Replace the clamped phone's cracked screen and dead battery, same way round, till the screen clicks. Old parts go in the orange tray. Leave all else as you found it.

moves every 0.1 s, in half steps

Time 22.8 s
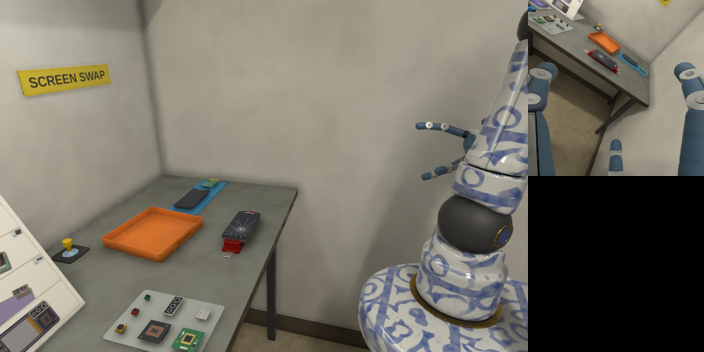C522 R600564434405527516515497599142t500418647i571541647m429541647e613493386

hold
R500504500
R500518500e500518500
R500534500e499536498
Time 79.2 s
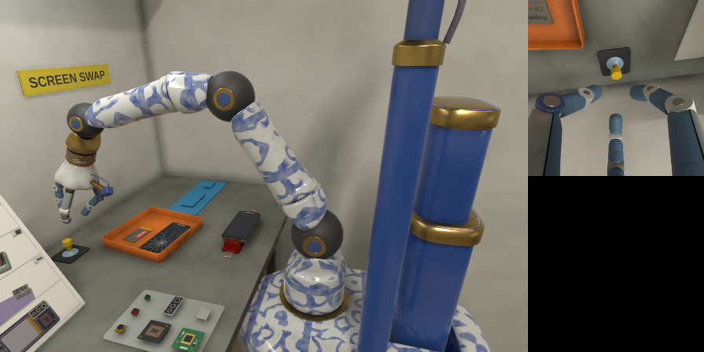C522 R377592424460592507426473439039t500472647i524514646m476514647e482522407

hold
hold
hold
hold
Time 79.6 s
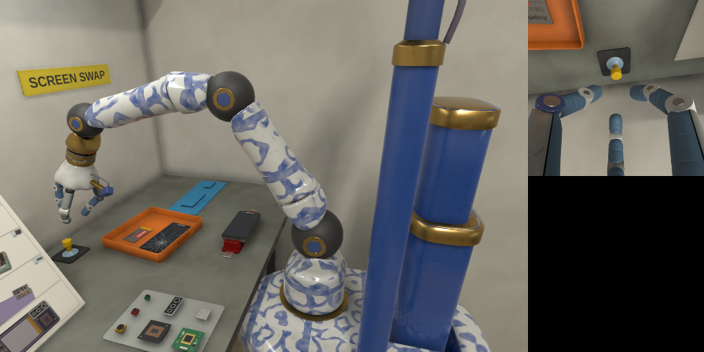C522 R377592424460592507426473439039t500472647i524514646m476514647e482522407

hold
hold
hold
hold
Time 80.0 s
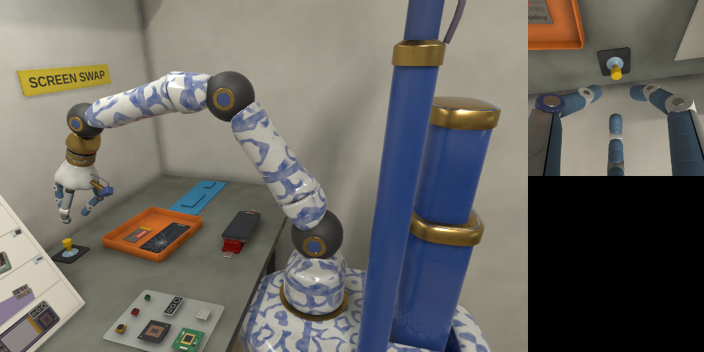C522 R377592424461592507426473439039t500472647i524514646m476514647e482522407

done
